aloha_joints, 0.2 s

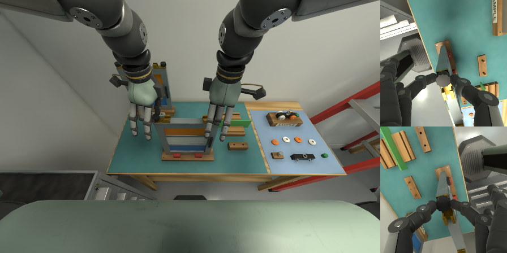R joints 144 25 -115 125 -61 39 22, 396 -90 323, 0 0 -100, -97 22 0, 19, tips 0 -20 145, 23 78 145, 0 17 147, -23 78 145. L joints 144 30 -116 127 -65 38 -15, 398 119 323, 0 0 -100, 94 -34 0, 19, tips 0 19 144, 23 -80 145, 0 -18 146, -23 -78 145. Torso joints 715. Base. Head 0 55. Camera 127 1 648, 57 0 -82, 0 -100 0
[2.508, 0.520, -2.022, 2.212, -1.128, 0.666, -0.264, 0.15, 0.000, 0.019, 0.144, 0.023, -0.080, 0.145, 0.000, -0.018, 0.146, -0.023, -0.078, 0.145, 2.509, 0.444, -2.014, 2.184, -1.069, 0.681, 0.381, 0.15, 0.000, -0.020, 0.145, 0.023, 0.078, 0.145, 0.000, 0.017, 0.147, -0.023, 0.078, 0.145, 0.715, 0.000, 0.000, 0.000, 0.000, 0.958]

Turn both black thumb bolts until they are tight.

[2.512, 0.520, -2.019, 2.211, -1.128, 0.670, -0.267, 0.16, 0.000, 0.019, 0.144, 0.023, -0.080, 0.145, 0.000, -0.018, 0.146, -0.023, -0.078, 0.145, 2.513, 0.446, -2.011, 2.185, -1.072, 0.683, 0.388, 0.15, 0.000, -0.020, 0.144, 0.023, 0.077, 0.145, 0.000, 0.017, 0.146, -0.023, 0.078, 0.145, 0.715, 0.000, 0.000, 0.000, 0.000, 0.957]
